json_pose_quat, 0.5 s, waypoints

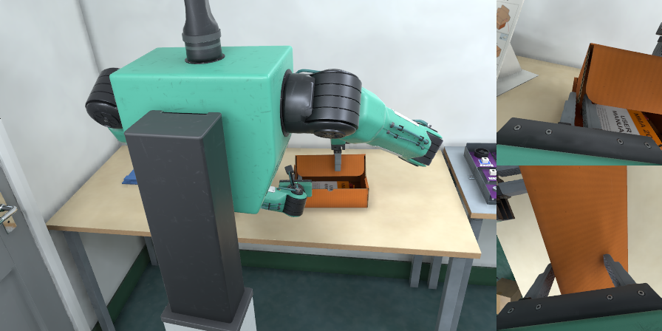R 623 -208 157, -4 -1 -100, 99 16 -4, 82. L 565 -68 112, 97 16 -16, 16 -99 0, 12. Base. Camera -703 -342 925, 82 29 -50, 29 -95 -9
{"right": {"position": [0.623, -0.208, 0.157], "rotation": [0.014, -0.649, -0.761, 0.016], "gripper": 0.082}, "left": {"position": [0.565, -0.068, 0.112], "rotation": [0.053, -0.759, -0.063, -0.645], "gripper": 0.012}, "base": [0.000, 0.000, 0.000]}

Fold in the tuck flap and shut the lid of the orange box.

{"right": {"position": [0.624, -0.209, 0.156], "rotation": [0.015, -0.652, -0.758, 0.016], "gripper": 0.079}, "left": {"position": [0.499, -0.031, 0.127]}}
